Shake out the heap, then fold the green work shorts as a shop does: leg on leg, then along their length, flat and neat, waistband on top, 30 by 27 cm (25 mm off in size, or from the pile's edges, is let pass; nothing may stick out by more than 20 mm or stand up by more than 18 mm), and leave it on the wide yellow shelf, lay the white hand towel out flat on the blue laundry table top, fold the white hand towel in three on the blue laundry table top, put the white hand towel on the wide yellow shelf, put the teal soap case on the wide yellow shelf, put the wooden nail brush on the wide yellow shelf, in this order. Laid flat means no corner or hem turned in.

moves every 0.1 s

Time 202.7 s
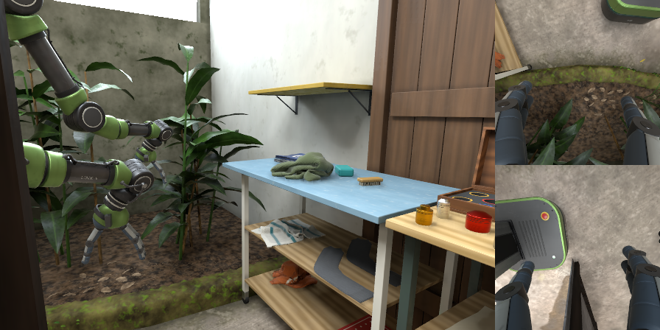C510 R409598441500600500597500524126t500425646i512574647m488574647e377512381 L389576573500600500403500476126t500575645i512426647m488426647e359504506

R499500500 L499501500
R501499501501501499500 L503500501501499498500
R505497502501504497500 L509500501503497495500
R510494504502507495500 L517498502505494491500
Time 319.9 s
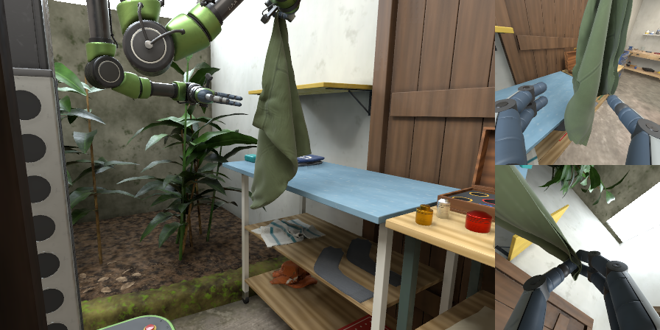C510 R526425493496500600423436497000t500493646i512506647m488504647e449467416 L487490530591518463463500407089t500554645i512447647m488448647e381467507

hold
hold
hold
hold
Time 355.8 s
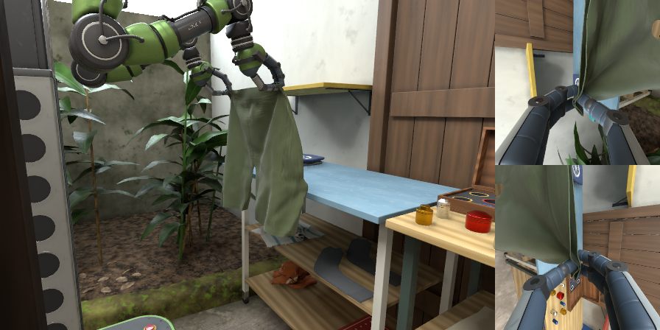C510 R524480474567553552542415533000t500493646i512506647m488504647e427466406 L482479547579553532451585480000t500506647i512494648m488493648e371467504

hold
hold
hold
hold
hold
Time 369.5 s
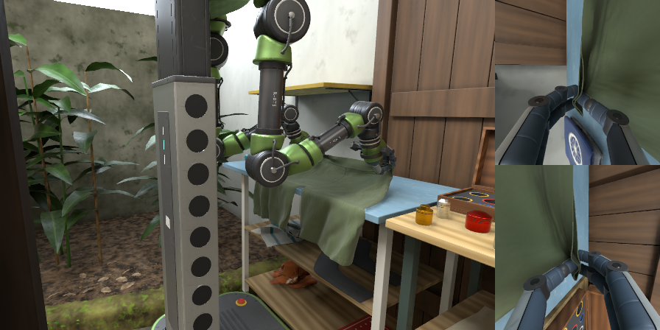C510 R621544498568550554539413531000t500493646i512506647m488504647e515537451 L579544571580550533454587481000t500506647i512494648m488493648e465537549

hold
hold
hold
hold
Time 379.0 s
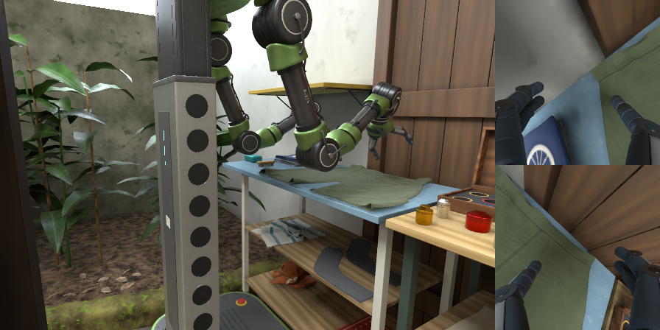C510 R639534533562570535578447468109t500436646i512563647m488563647e554531471 L607544603563564544501556417100t500559646i512443647m488442647e498531562

R473489505511511509500 L485498504489484490500
R473488505511511509500 L485498503489484490500
R472488506511511509500 L485498503489484489500
R472488506511510508500 L485498503489484489500
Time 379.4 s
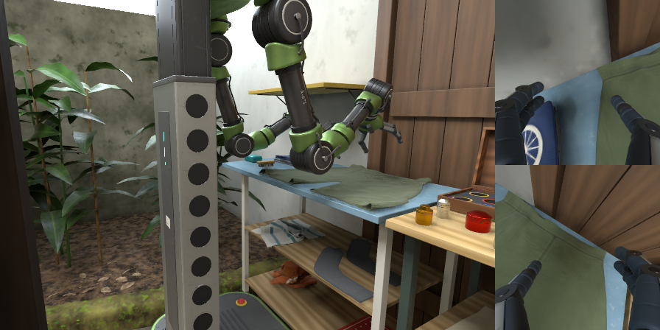C510 R630530534560572536578459453109t500436646i512563647m488563647e549532469 L603544604562563548521545413100t500559646i512443647m488442647e491534560

R472488505510510508500 L486497504489484489500
R471488505510510509500 L486497504489485490500
R471488506510511509500 L486498504489485490500
R471488506511511509500 L486497504489484489500
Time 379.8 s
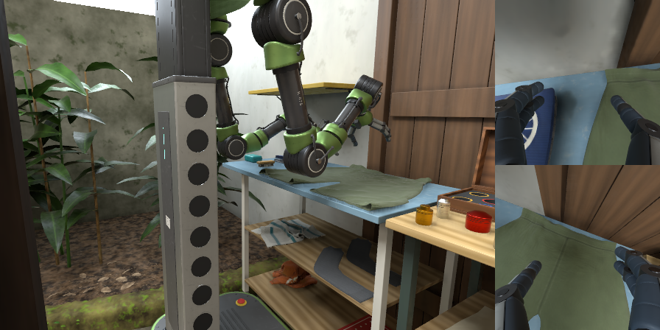C510 R619526537557573538574475437109t500436646i512563647m488563647e544534467 L597543606560562551545527415100t500559646i512443647m488442647e484536557

R470487506511511508500 L486498503489484489500
R470487505511511508500 L486497503489484489500
R470487505510510508500 L486498504490485490500
R474490505509508507500 L488498503491487491500
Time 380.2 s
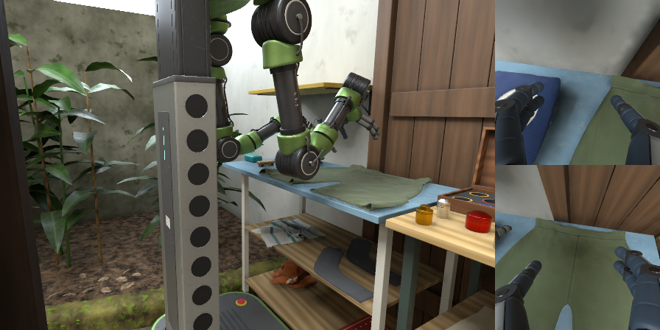C510 R609521539555574540566491425109t500436646i512563647m488563647e538535465 L592542608557561554564508423100t500559646i512443647m488442647e477537554

R480492504507506506500 L491498503493490493500
R488495502504504504500 L495499501496494496500
hold
hold
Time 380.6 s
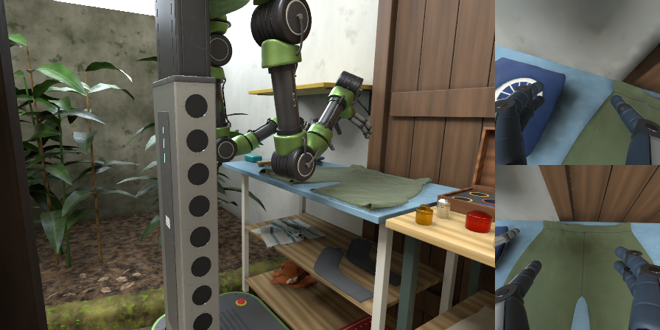C510 R604519540553574541562500421109t500436646i512563647m488563647e536536464 L590542609556562555570500429100t500559646i512443647m488442647e474537553

L499499500
hold
B499501499
B495507491
B488517476
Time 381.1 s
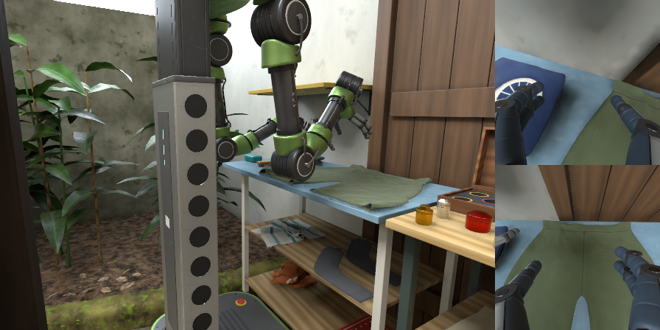C510 R604520539553575541561500421109t500436646i512563647m488563647e534536463 L591542608556562555570500429100t500559646i512443647m488442647e474537553

B480530458
R495498502500500499500 B474540445
B470547437
B468549434
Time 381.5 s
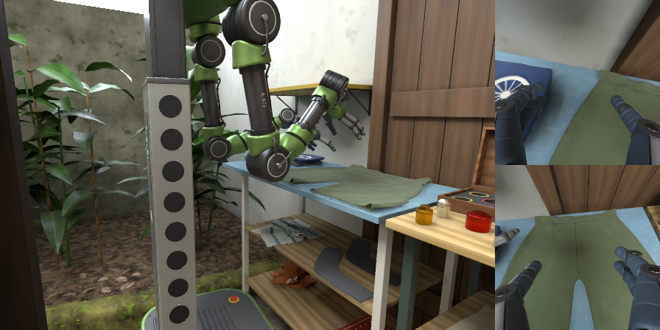C510 R595519530558574534550500414109t500436646i512563647m488563647e513536464 L590542600563561548560500420100t500559646i512443647m488442647e466537562

B469548436
B474541443
B480532456
B487520472
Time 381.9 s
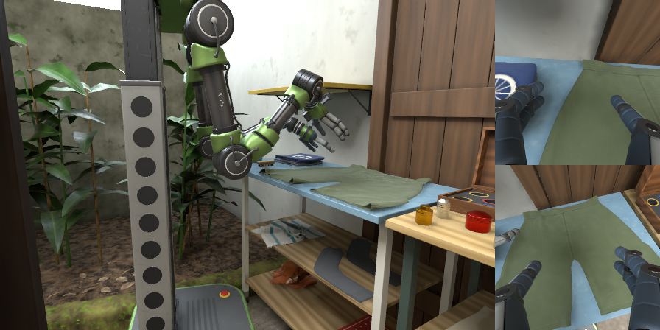C510 R579519521563574522534499406109t500436646i512563647m488563647e489536469 L587542590571561535545499411100t500559646i512443647m488442647e460537573

B495508489
R501500497
hold
hold
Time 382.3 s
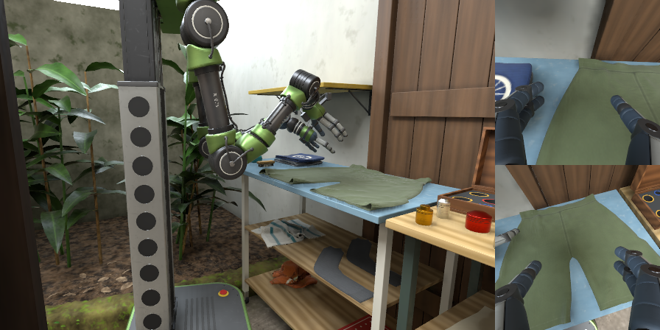C510 R578520519564574521531500405109t500436646i512563647m488563647e486536470 L588542587572562533542500409100t500559646i512443647m488442647e460537575

hold
hold
hold
hold
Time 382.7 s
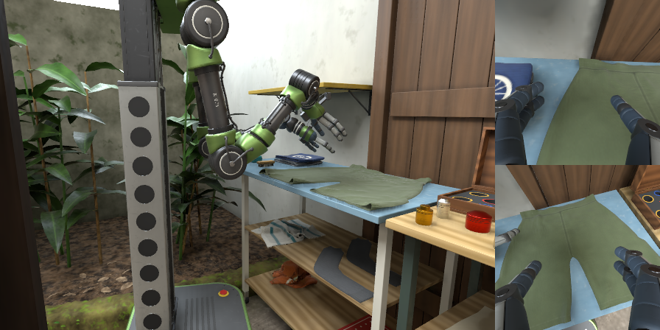C510 R577519519564574520531500405109t500436646i512563647m488563647e486536470 L587542588572561533542500409100t500559646i512442647m488442647e459537575

hold
hold
hold
hold
R499497500 L499497500
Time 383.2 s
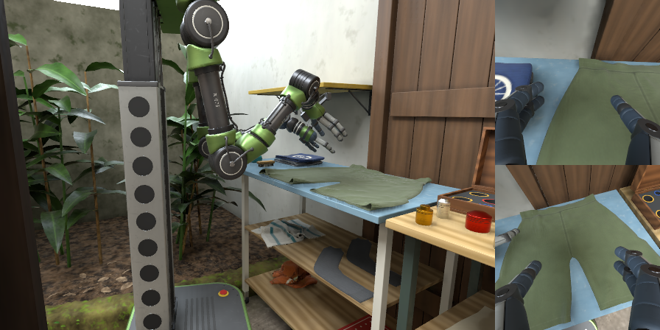C510 R577519519564574521531500405109t500436646i512563647m488563647e486536470 L587542588572561533542500409100t500559646i512442647m488442647e459537575

R499491500e501492500 L499491500e501492500
R499483500e501483500 L499482500e501483500
R499474500e502476500 L499474500e501476500
R499469499e504474501 L499469499e502474500
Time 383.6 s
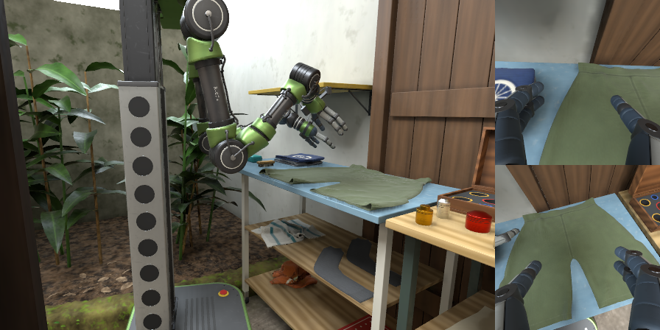C510 R577513519564574521531500405109t500436646i512563647m488563647e487531470 L587536588572561533542500409100t500559646i512442647m488442647e460532575

R499469499e504474501 L499469499e503474500
R499472500e502474501 L499472500e502474500
R499474500e501474500 L499474500e501474500
R499475500e500474500 L499475500e500474500
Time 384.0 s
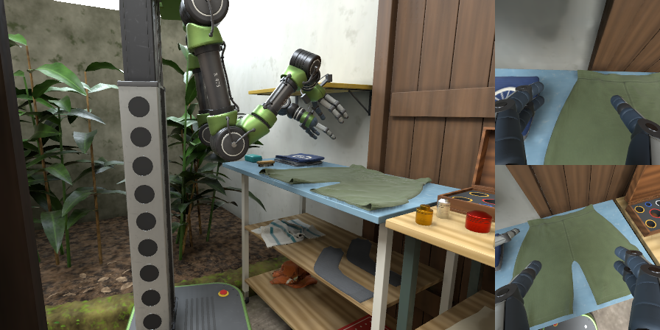C510 R577504519564574521531500405109t500436646i512563647m488563647e488522471 L587527588572561533542500409100t500559646i512443647m488442647e460523575

R499474500e500474500 L499474499e501474500
R499475500e499474500 L499475499e500474500
R499479500e496475499 L499479500e499474500
Re496482498 L499488500e499482500
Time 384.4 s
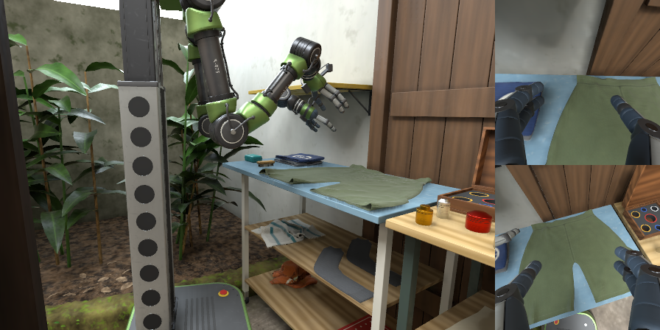C510 R577495519564574521531500405109t500436646i512563647m488563647e487513470 L588518588572561533542500409100t500559646i512442647m488442647e460514575

R499495499 L499495500
hold
hold
hold
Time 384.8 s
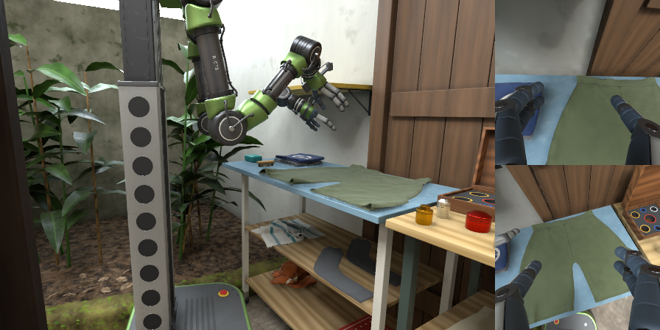C510 R577495519564574521531500405109t500436646i512563647m488563647e486511470 L588517588572561533542500409100t500559646i512443647m488442647e459512575

R493505500500499501500t500502500i500498500m500498500 L503506500500501501500t500498500i500502500m500502500
R487512500499498503500t500510500i500490500m500490500 L507514501499501502500t500490500i500510500m500510500
R478522503498497504500t500511500i500489500m500489500 L514524503499502503500t500489500i500511500m500511500
R472528507498496505500t500511500i500489500m500489500 L518529504499502503500t500489500i500511500m500511500
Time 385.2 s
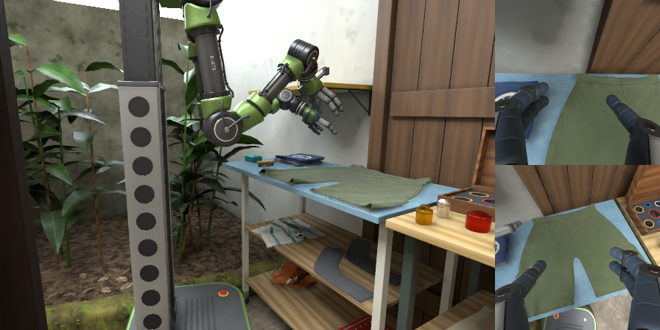C510 R574498519561576521533500406095t500444646i512555647m488555647e483512469 L590522588571563532541500409085t500552646i512449647m488449647e461512575

R468533511498496506500t500511500i500489500m500489500 L521530505499503503500t500489500i500511500m500511500
R467534514498496506500t500511500i500489500m500489500 L521528506498503503500t500489500i500512500m500511500
R467534517498496505500t500511500i500489500m500489500 L521524507498503504500t500489500i500512500m500512500
R467534518498496505500t500511500i500488500m500489500 L520522507498502504500t500488500i500512500m500512500
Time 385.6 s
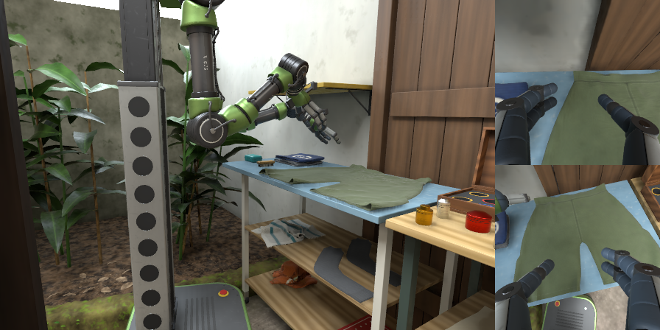C510 R561512525554581522538499407067t500458646i512542647m488542647e472512465 L599533591569567528537500407057t500538646i512464647m488463647e469511577

R467533520498496505500t500512500i500488500m500488500 L519520507499501504500t500488500i500512500m500512500
R467531522499496505500t500512500i500488500m500488500 L519518507499501503500t500496499i500503499m500503499
R467530524499497504500t500504500i500497500m500497500 L519515507499501503500t500488497i500510498m500510498
R468530525499497504500t500508498i500494499m500494499 L519514508499501503500t500497499i500502499m500503499
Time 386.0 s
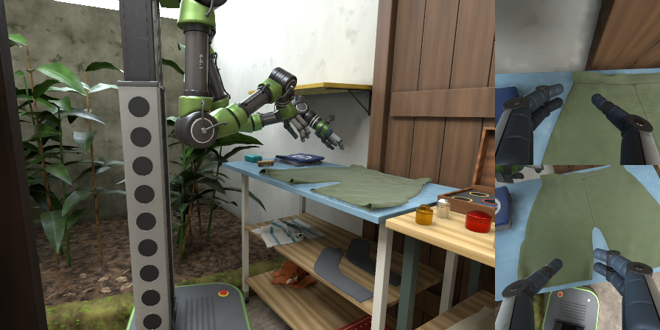C510 R550523533549584522542500409046t500468646i512531647m488532647e465512461 L606540593566570526536500407037t500527644i512473646m488473646e477509579

R469530526498497504500t500504500i500496500m500496500 L518513508499501503500t500489498i500508499m500509499
R469529527498496504500t500507499i500495499m500494499 L518513508499501503500t500502501i500500501m500500501
R470528529498496504500t500514496i500489497m500489497 L517512508498501503500t500496500i500503500m500503500
R471528530498496504500t500502500i500498500m500498500 L517512507498501503500t500504502i500497501m500497501
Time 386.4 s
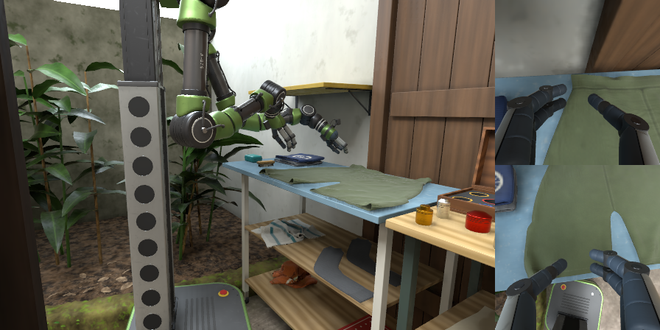C510 R539534543544587521545499411027t500479643i512524645m488523645e464512457 L612545596564573524535500406030t500524645i512476646m488476646e485506581

R473527532497497505500t500497501 L516512507499501504500t500503501
R475526534496499505500 L516512506500500504500
R475525536495500505500 L515512506501499505500i500499500
R476525537494500505500 L515512506501498505500
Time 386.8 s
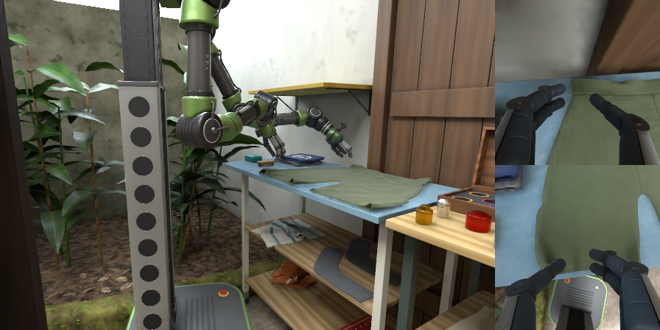C510 R530544555539591517547497412035t500474645i512525646m488526646e468512460 L618550599560577524535502407036t500527646i512474646m488474647e493503583

R475524537493499506500 L514511505501498505500
R476522537493499506500 L513510505501498505500
R480517532494500505500 L510508503501498505500
R484512525496500504500 L507505502500498504500
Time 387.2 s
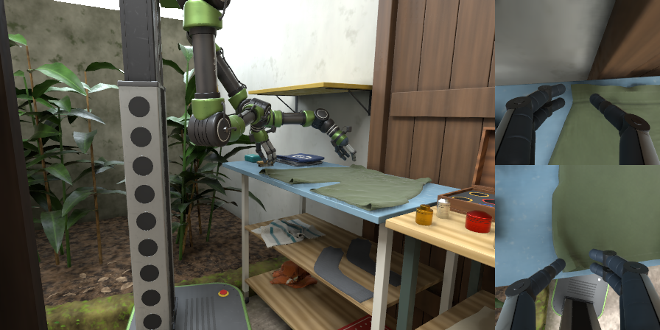C510 R523551566533594510547493412035t500473645i512525646m488526647e474512469 L622553600555579526537505407036t500527646i512474646m488474647e501498584

R490506514
hold
R498500501500500500500
hold
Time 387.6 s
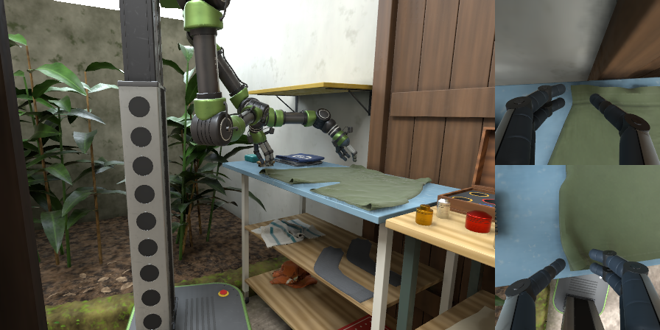C510 R521553570531595508547492412035t500473645i512525646m488526647e475512472 L623554600553581526538505408036t500527646i512474646m488474647e503497584

hold
R500504500 L500503500501499500500
R499508501500500501500 L501506500501498500500
R499511501 L501508499500498500500
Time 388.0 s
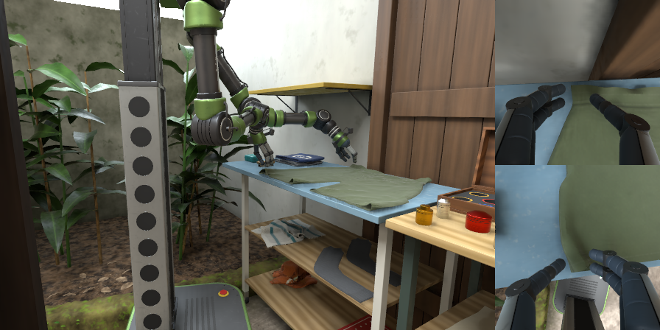C510 R521554570531595508547492412035t500473645i512525646m488526647e475512473 L623555601552581528539506408036t500527646i512474646m488474647e503497584

R499511502 L501508499500497500500
R499511502 L501508499500497500500
R498511502499500501500 L501508500500497500500
R498512502 L501508500500497500500
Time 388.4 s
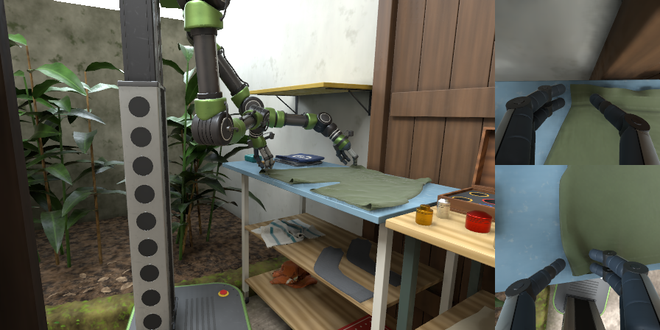C510 R520559571530595507547492412035t500473645i512525646m488526647e476512473 L624559601551581529543506410036t500527646i512474646m488474647e504496584

R498511502 L501508499
R499508501 L500506499
R499503500
hold
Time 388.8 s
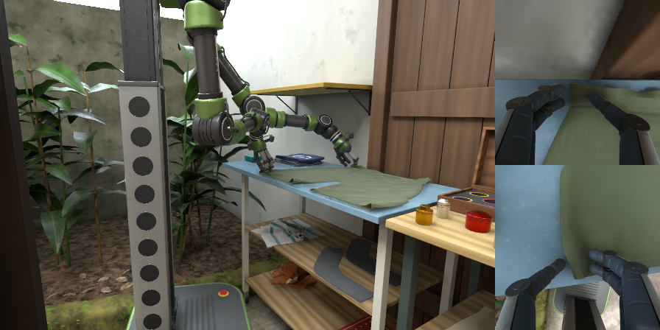C510 R520561572529595507547492412035t500473645i512525646m488526647e476512474 L625561601551581530544506410036t500527646i512474646m488474647e506495584

hold
hold
hold
L500498499
R500500499
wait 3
L499499499
R499500499
R500502499 L500500499
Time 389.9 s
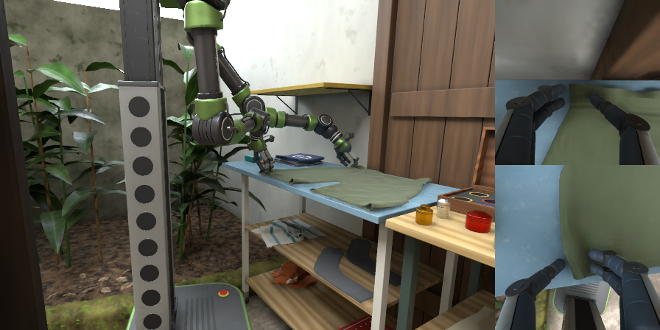C510 R520562572529595507547492412035t500473645i512525646m488526647e476512474 L625561601551581530544506410036t500527646i512474646m488474647e506495584

L500501500
R500503500 L501501500
R500502500 L500501500
R500502500 L501500500
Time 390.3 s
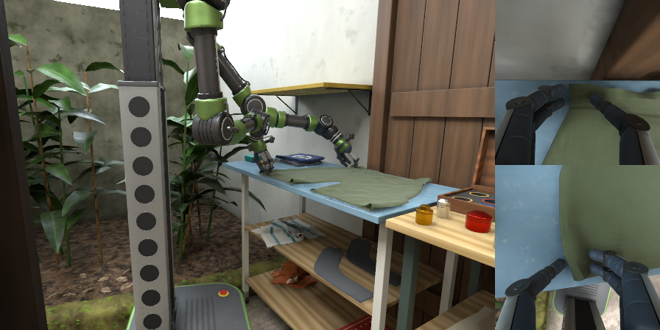C510 R521562572529595507548492412035t500474645i512525646m488526647e476512474 L625562601551581530544506410036t500527646i512474646m488474647e506495584

L500500500
Rt500499500
R500502499
hold
Rt500498501
R500502499 L499499499501499500500
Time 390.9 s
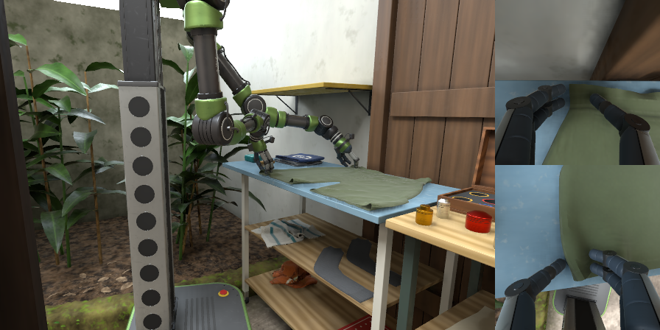C510 R521562572529595507548492412035t500474645i512525646m488526646e476512474 L625562601551581530544506410036t500527646i512474646m488474647e507494584

L499500499
L499502499502498501500
L500502500
Rt500497501 L500502500
